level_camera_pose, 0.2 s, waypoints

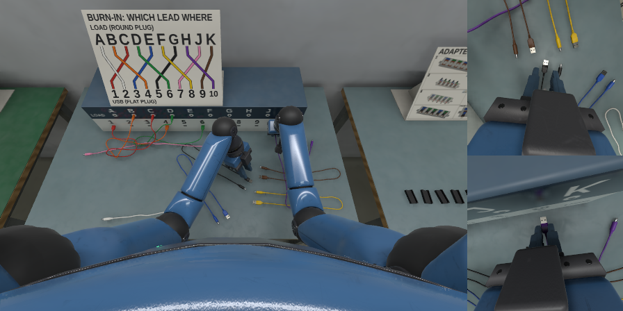R 174 745 502, 0 93 38, 100 0 0, 13. L 44 741 327, 32 93 -20, -54 0 -84, 26. Base. Head 0 62. Camera 803, 0 88 47, 100 0 0
R543686376500593538600500500013 L511685332532593480446500416026 B500500500 E500500

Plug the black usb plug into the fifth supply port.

R543686376500593538600500500000 E499500
